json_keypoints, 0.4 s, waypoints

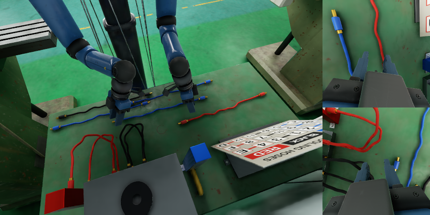R 418 -121 120, 28 -44 -86, -91 -41 -9, 36. L 430 228 65, 35 24 -91, 90 -35 25, 36. Base. Camera 727 11 667, -49 11 -87, 28 96 -4
{"right": {"points": [384.1, -68.9, 222.8, 443.3, -109.8, 122.7, 392.0, -132.7, 117.6]}, "left": {"points": [388.2, 200.0, 174.3, 455.3, 218.7, 72.6, 404.3, 238.2, 58.2]}, "base": [0.0, 0.0, 0.000]}

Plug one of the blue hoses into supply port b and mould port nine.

{"right": {"points": [356.7, -70.5, 160.2, 393.9, -129.3, 58.5, 337.6, -129.4, 53.6]}, "left": {"points": [367.7, 253.7, 158.2, 396.5, 313.1, 54.2, 340.1, 313.8, 54.2]}}
